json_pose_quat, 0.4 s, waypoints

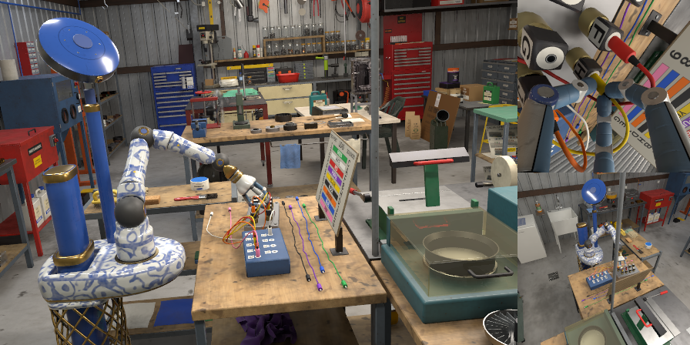R 560 222 1017, 69 -14 -71, 70 -11 70, 10, tips 0 -18 146, 8 6 143, -9 6 143. Base. Camera 471 -1662 1685, 3 96 -27, 100 -6 -7
{"arm": {"position": [0.560, 0.222, 1.017], "rotation": [0.298, 0.706, 0.597, 0.237], "gripper": 0.010, "thumb": [0.000, -0.018, 0.146], "index": [0.008, 0.006, 0.143], "middle": [-0.009, 0.006, 0.143]}, "base": [0.000, 0.000, 0.000]}

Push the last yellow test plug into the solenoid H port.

{"arm": {"position": [0.565, 0.222, 1.020], "rotation": [0.294, 0.708, 0.599, 0.231], "gripper": 0.021, "index": [0.018, 0.010, 0.147], "middle": [-0.018, 0.010, 0.147]}, "base": [0.000, 0.000, -0.001]}
